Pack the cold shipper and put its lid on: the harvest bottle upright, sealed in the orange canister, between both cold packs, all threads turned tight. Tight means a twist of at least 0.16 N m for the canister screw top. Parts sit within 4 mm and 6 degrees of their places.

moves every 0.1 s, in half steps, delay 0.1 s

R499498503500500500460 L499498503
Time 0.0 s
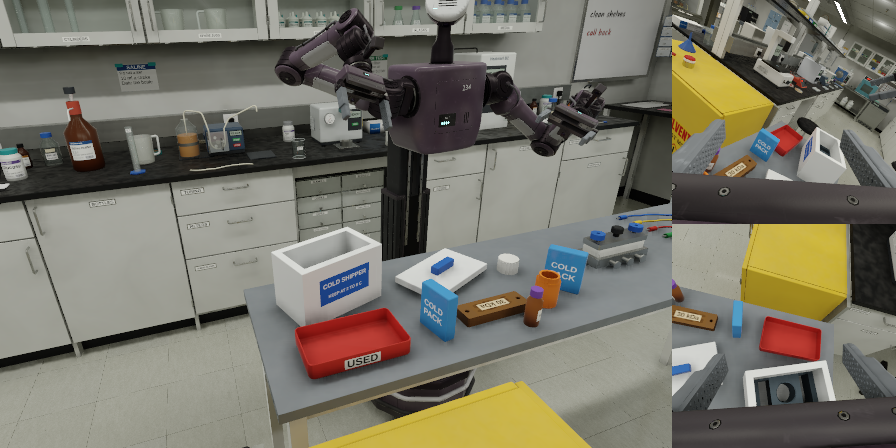C523 R520542494512573433418469452110e469516597 L645555524433507426430462560110e696589639

R512510498499498498460
R531526491498492496460
R551544480500486496500
R569562473501482493500 L501500502
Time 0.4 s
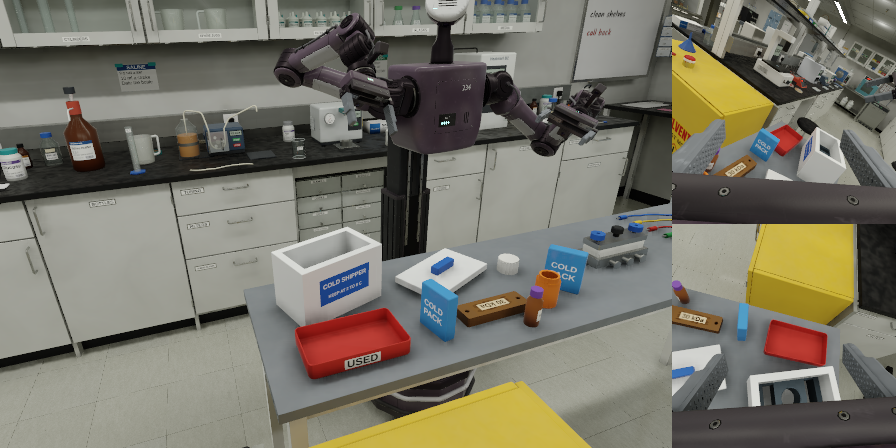C523 R526548491517573433421470447096e468517592 L645555524433507426430462560110e696589639

R579570470500480491460
R581572469500480491471
R582572471502480490500
R580572472502480490500
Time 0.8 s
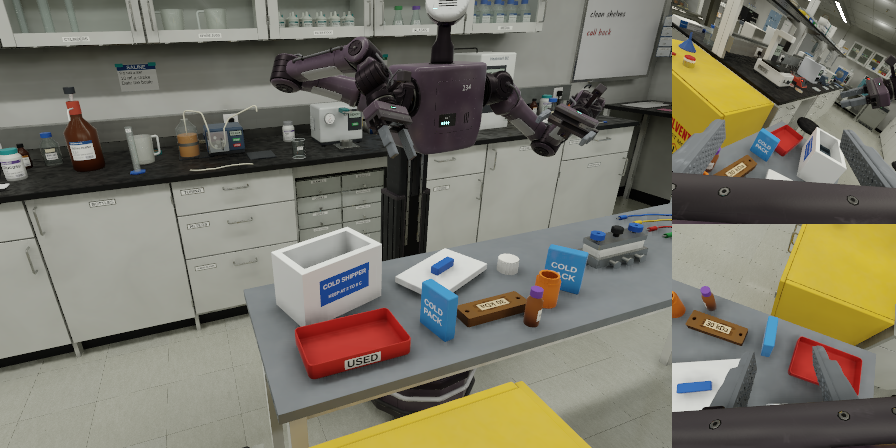C523 R542562485530572437427475437053e467519581 L645556524433507426430462560110e696589639

R580570472502480490500
R580572472503480492500
R579572470503480492500
R579572470503478492500
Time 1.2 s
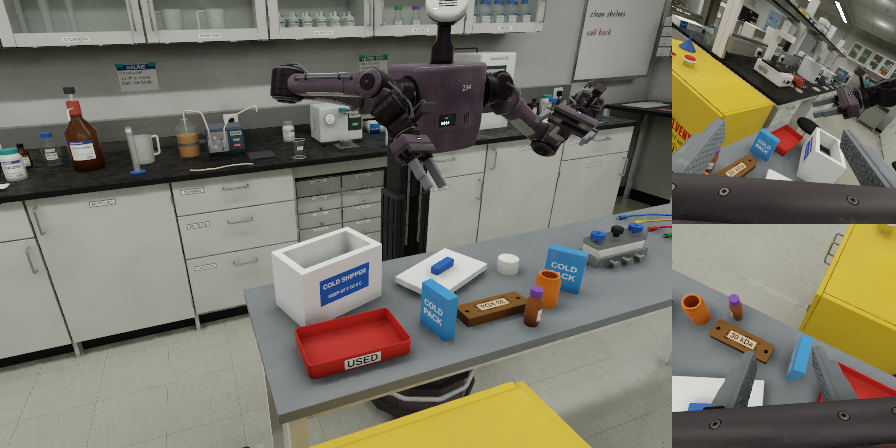C523 R562580477545571446437482424053e469528558 L645556524433507426430462560110e696589639

R580572472504478491500
R578572473504480491500
R578574473503480494500
R578572473503480494500
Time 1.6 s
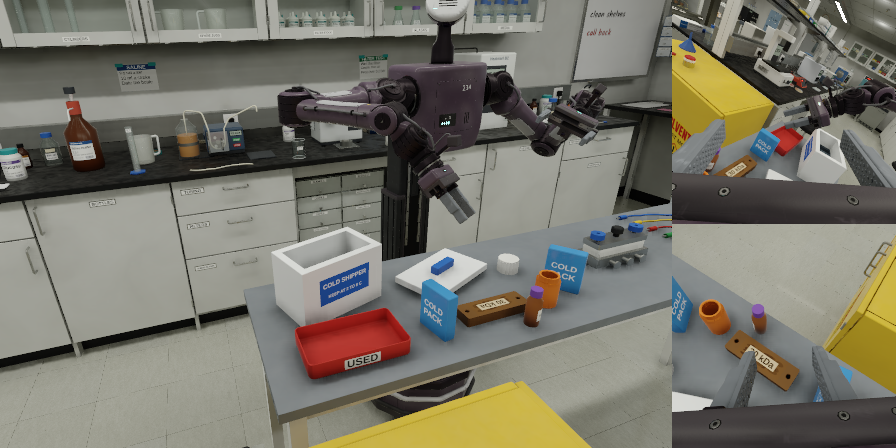C523 R577594471556569455447488416053e474539545 L645556524433507426430462560110e696589639

R578574473505478493500
R577574474507478492500
R575574475508480494500
R571572477506480495500
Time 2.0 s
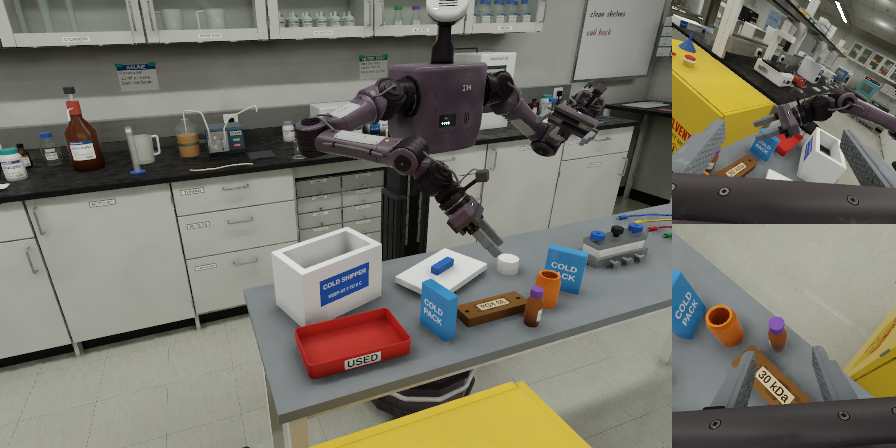C523 R596613463567568470463496407053e490560530 L645556524433507426430462560110e696589640

R561562482504482495500e567540463
R542546490503488496500
R522526495502494499500
R507510501502498499500
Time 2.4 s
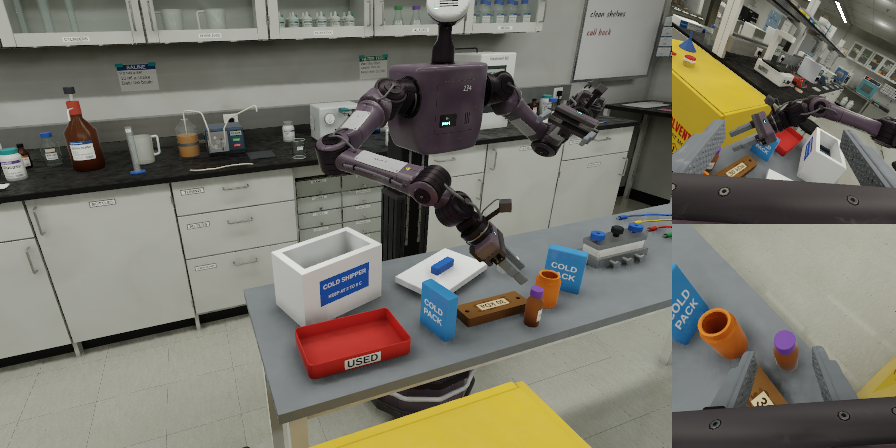C523 R606625460571567480473500404053e501567524 L645556524433507426430462560110e696590640

hold
hold
hold
hold
hold
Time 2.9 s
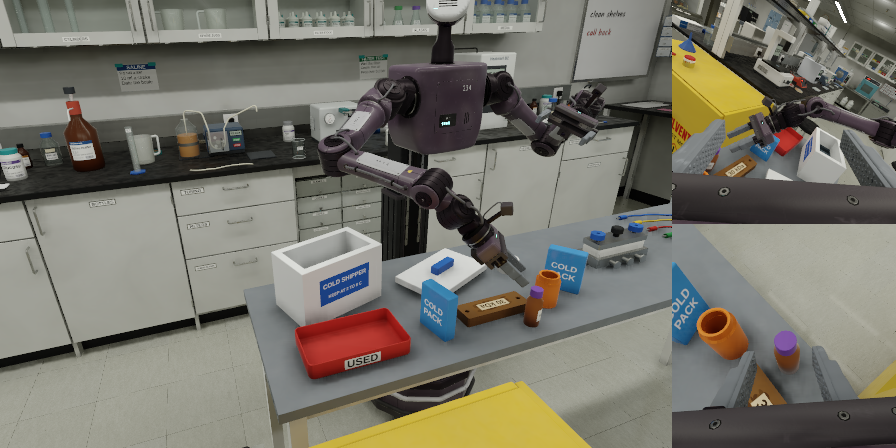C523 R607625460572567480473500404053e501567524 L645556524433507427430462560110e696590640

R499496503
hold
hold
hold
R512510498
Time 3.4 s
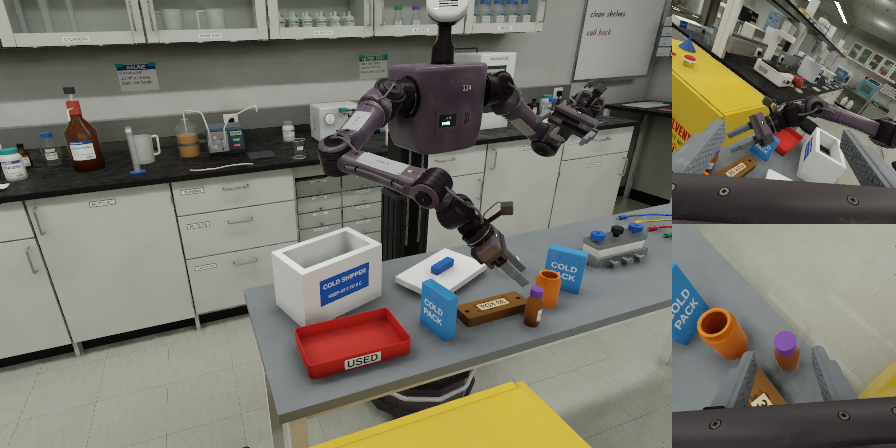C523 R606625460572567480473500404053e501567524 L645555524433507427430462560110e696590640

R524522494
R532528492
R532528492
R525522496
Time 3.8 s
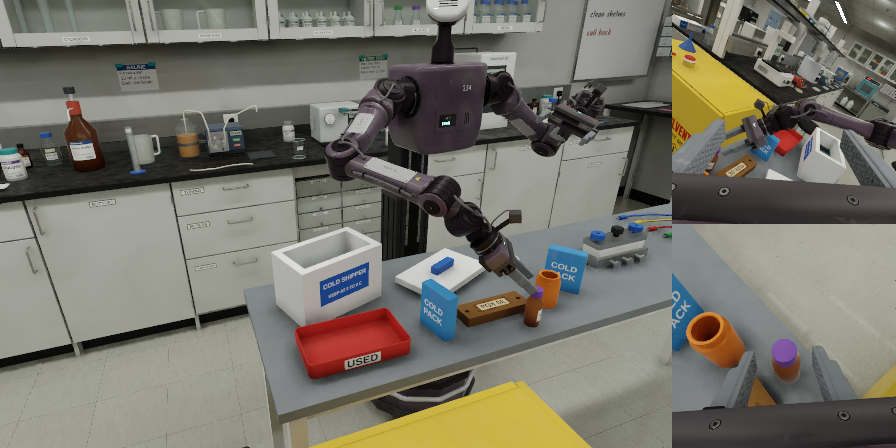C523 R613630458572567480473500404053e508570522 L645556524433507426430462560110e696590640

R517514498
R507506501
R501502502
hold
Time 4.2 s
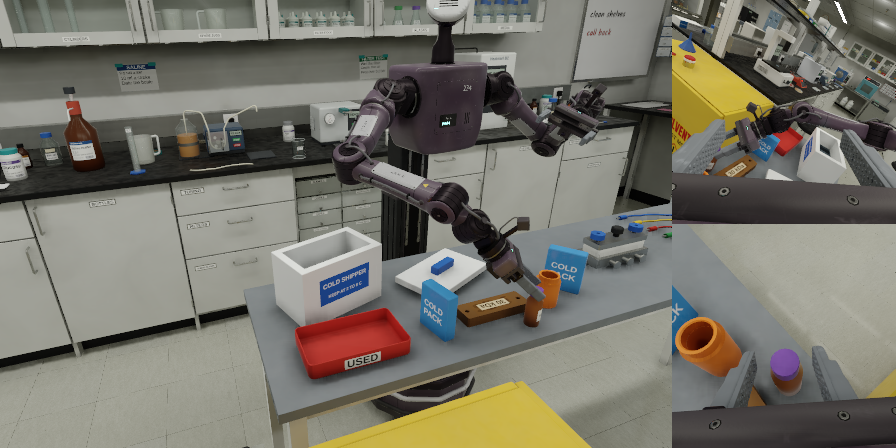C523 R615633457572567480473500404053e510572521 L645555524433507427430462560110e696590640

R499500503500500500460
R499498503500500500460
R499498503498500501460
R499498503498500501460
R499498503500500500467
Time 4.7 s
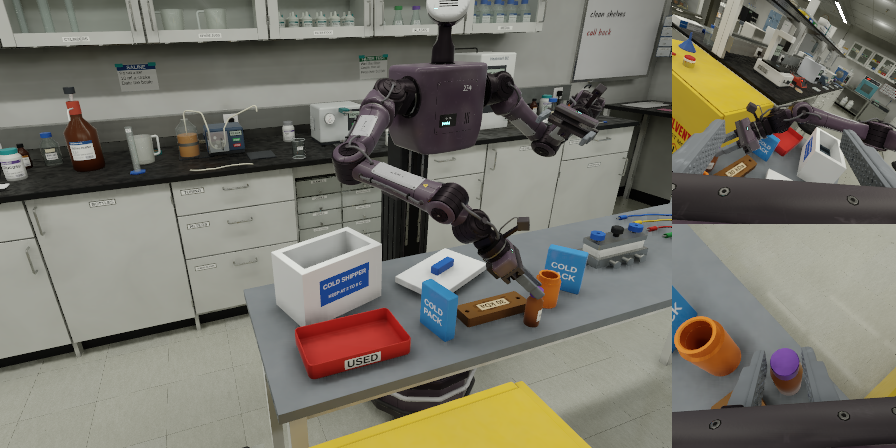C523 R615633457571567480473499404027e510572521 L645556524433507427430462560110e696590640

hold
hold
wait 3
R499472503 L494514501516498505474
R503442505 L488532499534496514500
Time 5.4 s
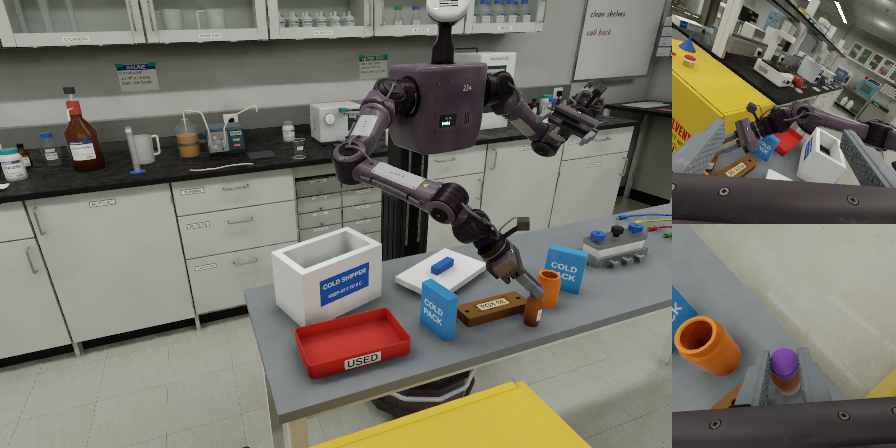C523 R615632457571567480473500404025e510572521 L645556524433508426430460560110e696590640

R511416517500496500500 L483546498549492520500
R523406531500494500500 L480558497559488523500
R537412549500494500500 L480562497564484523500
R551428564500494500500 L480564497566480522500
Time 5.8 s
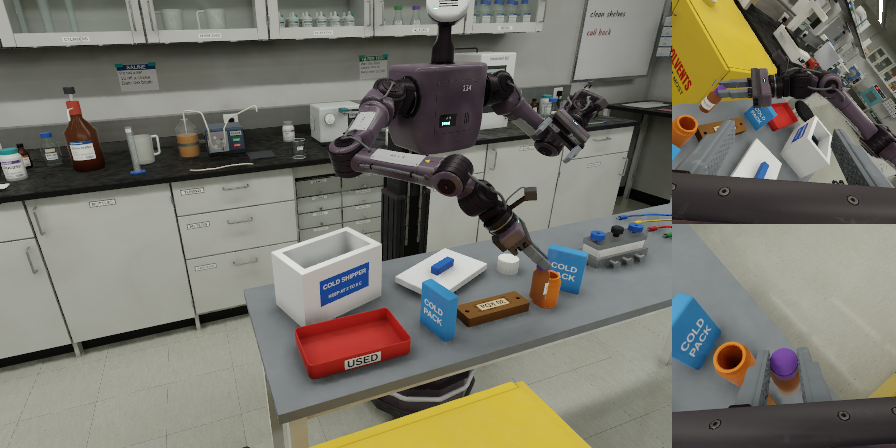C523 R620612463572567482476500403025e509566519 L641569523436530429436428527084e698588634

R557450572500494500500 L481564498563476521500
R557472570500494500500 L481562498563474521500
R540500551500494500500 L479562499562470520500e507482449
R519520528499496498500 L478562498561466518500e515468451
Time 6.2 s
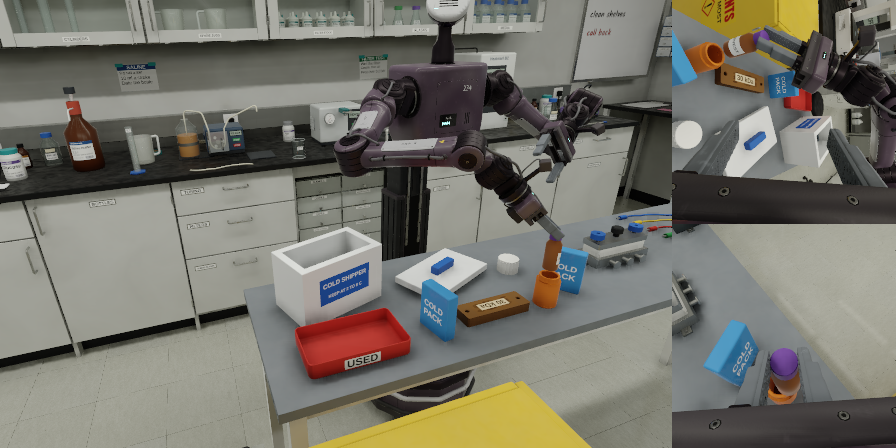C523 R632606477572567485480499402025e513566517 L637583522443553437449417477084e698585623

R506518512 L480562497558462517500e518458452
R499504503500498500500 L479560499557458515500e516454449
L482560500556456512500e513452443
R499498503500500500500 L482562500553454511500e506452438
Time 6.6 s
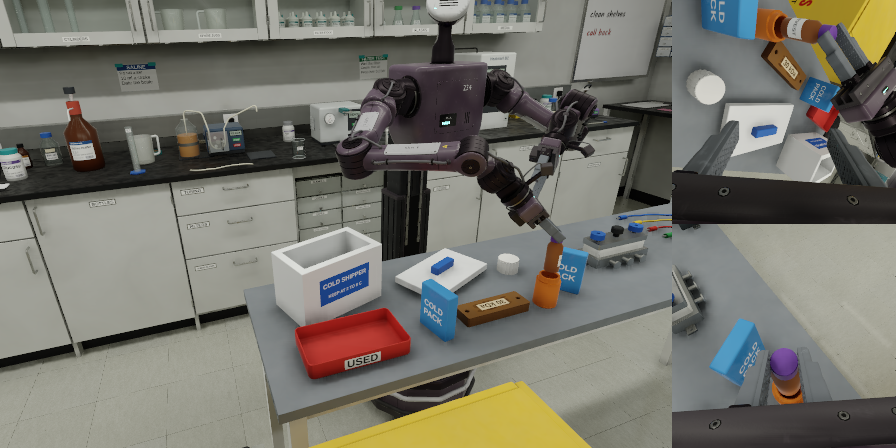C523 R633609478573567486482500402025e513567518 L633596521452570447469430436084e701578616

L483562502552450509500e500454435
L483560502548448506500e491454430
L485558501547446505500e483452428
L483558502546444501500e476452427
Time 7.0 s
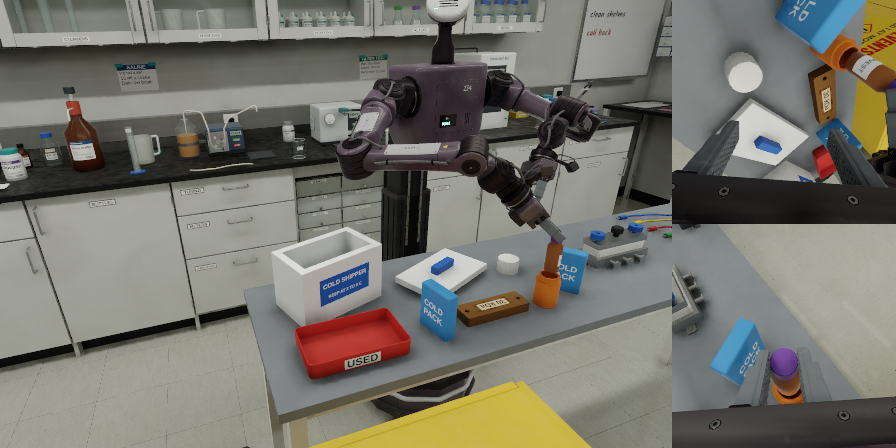C523 R633609478573567486482500402025e513567518 L629610520465585461503460408084e701568602

L483560502542442498500e468452426
L486560503541440497500e460454426
L486558503537438494500e451454427
L486556503533438490500e440458428
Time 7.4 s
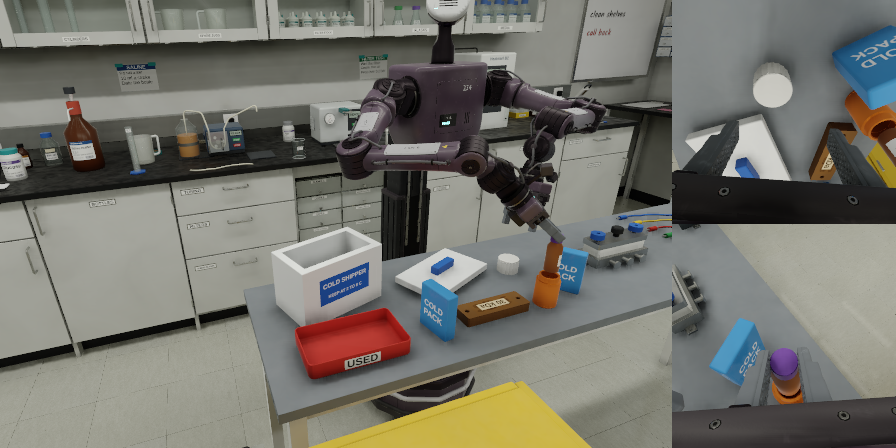C523 R633609478573567486482500402025e513567518 L626623520480596479544490411084e695558586

L488556504531438486500e434462433
L491552505528440485500e427466438
L493540504520450487500e438476455
L497528504513464491500e453490470
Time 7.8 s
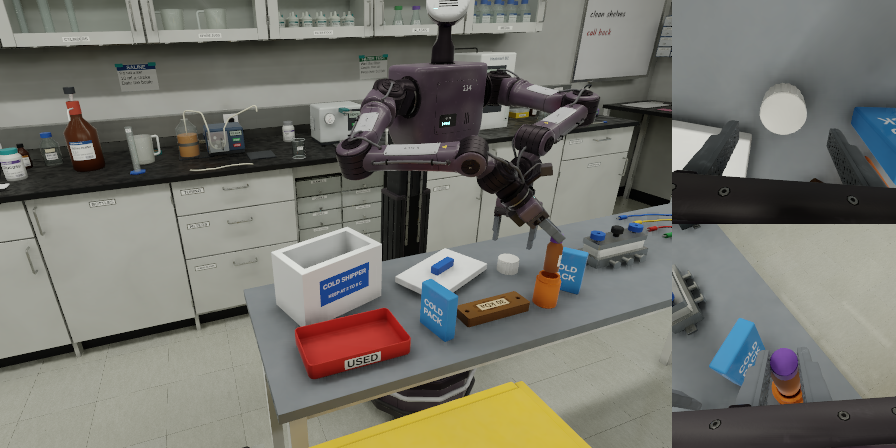C523 R632609478573567486482500402025e513567518 L623635520497600496579500439084e680549572

L500514504506482495500e475496486
Le491500496
hold
hold
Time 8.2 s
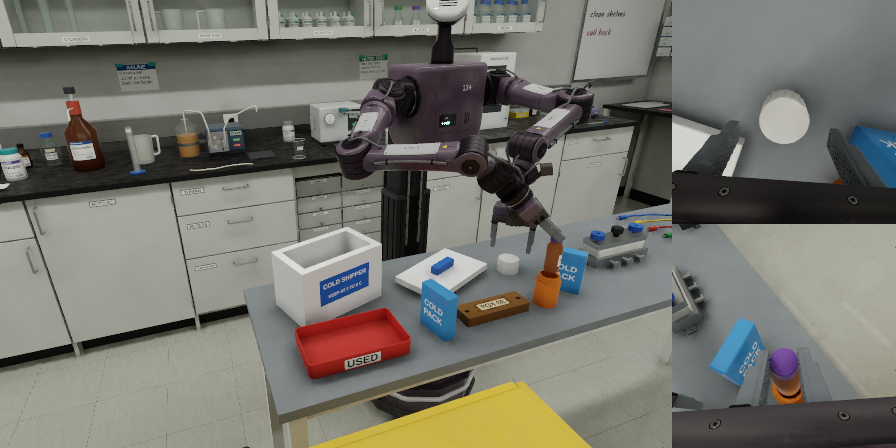C523 R633609478573567486482500402025e513567518 L623638520500600500586500449084e674547568

hold
hold
hold
L501498506
hold
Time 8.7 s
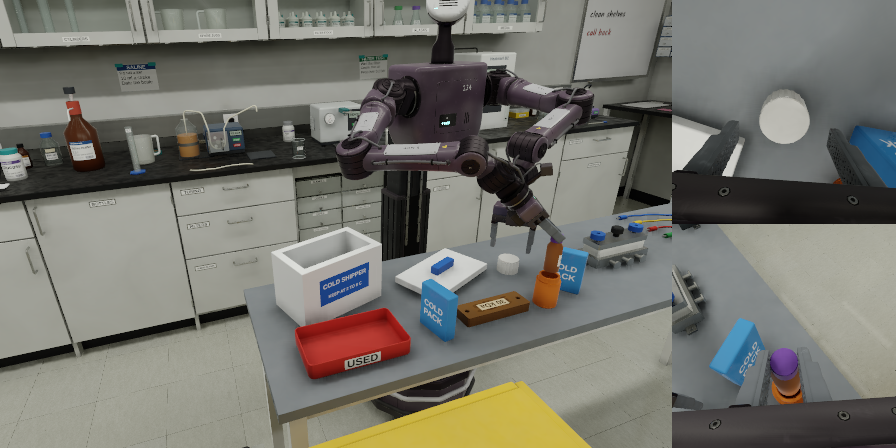C523 R633609478573567486482500402025e513567518 L623638520500600500586500448084e675547568

L502498504
hold
hold
R499506503
R498516501
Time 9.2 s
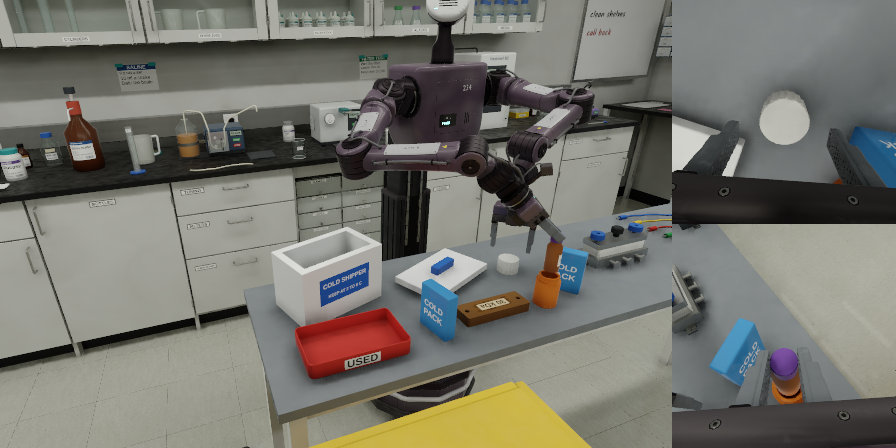C523 R633609478573567486482500402025e513567518 L623638520500600500586500448084e675547568

R499520503
R500520504
R500532504
R499546503
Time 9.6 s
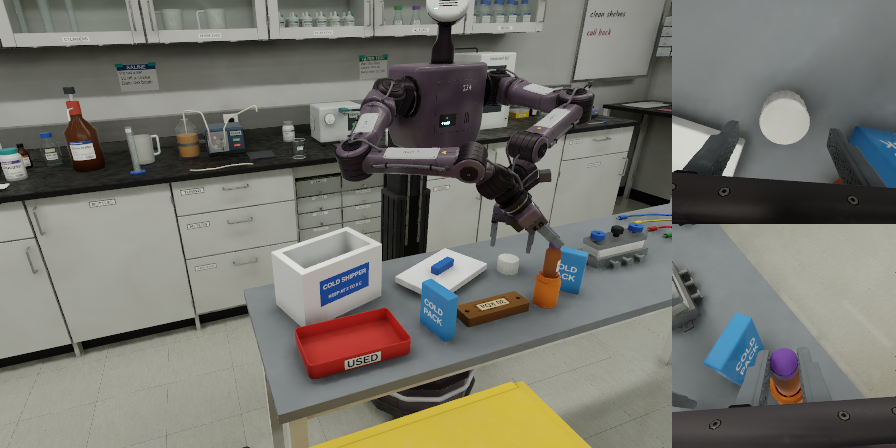C523 R632613478573567486482500402025e513568518 L623638520500600500586500448084e675547568

R501558502
R502562504
R500552504
R500536504
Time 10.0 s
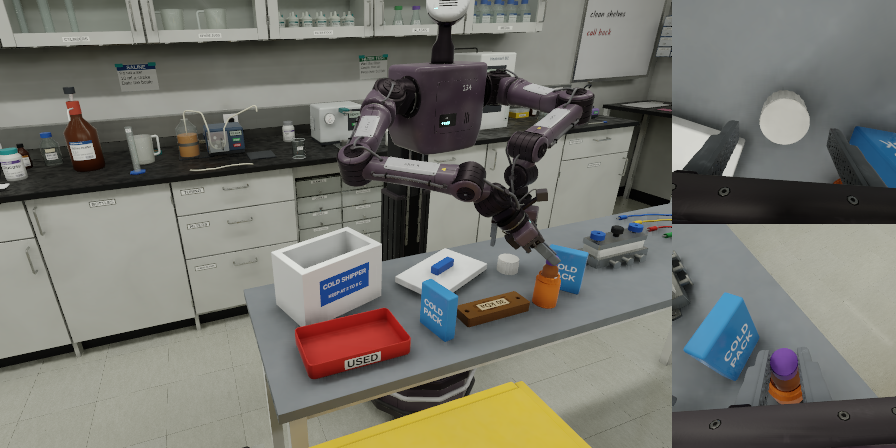C523 R632627478573567486482500402025e514574520 L623638520500600500586500448084e675547568

R499520503
R499510503
hold
hold
